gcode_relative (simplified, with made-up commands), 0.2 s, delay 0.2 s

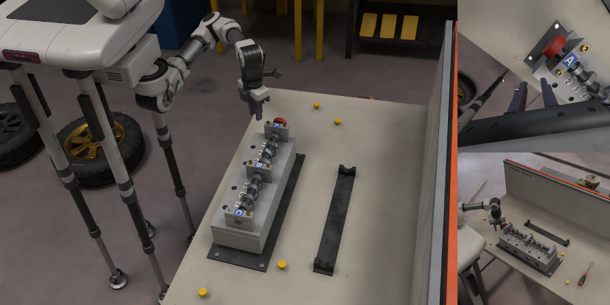R 565 72 1015, 0 0 -100, 81 -59 0, 28. Base. Camera 1005 -1088 1997, -32 66 -68, 93 34 -11

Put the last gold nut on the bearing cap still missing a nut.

G91 G1 X-11.5 Y22.5 Z-38.4 A-0.1 B0.0 C2.1 S28.0
